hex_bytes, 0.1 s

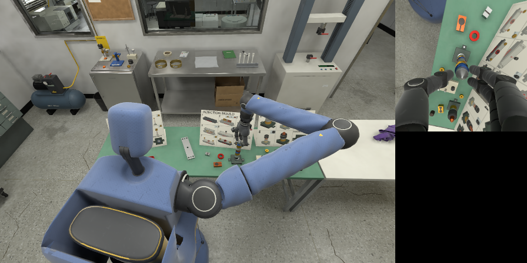R 263 995 794, 1 100 1, -22 -1 98, 32, tips 0 -28 176, 15 27 178, -15 26 178. Base. Camera 2012, -3 74 67, 100 3 0

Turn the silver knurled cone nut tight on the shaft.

7FC8097FE8008005A9CA2800800800800800800800800800800800800
